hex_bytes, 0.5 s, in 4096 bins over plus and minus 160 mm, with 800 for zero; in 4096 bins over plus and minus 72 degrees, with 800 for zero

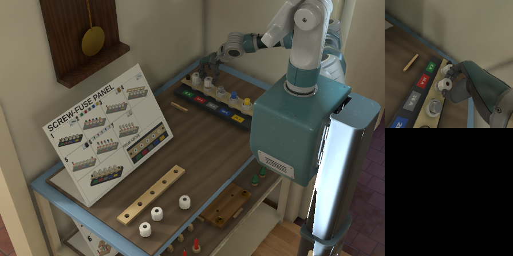R 65 1206 1613, 0 100 0, -74 1 67, 27, tips 15 26 124, 24 69 125, 6 67 125, -9 41 58, -21 40 52. Base. Camera 1309, 0 67 74, 100 0 0

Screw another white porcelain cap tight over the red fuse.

7FE8118017FD80ADCCDF38008008008008008008008008007F88207E57FB8117F2800800800
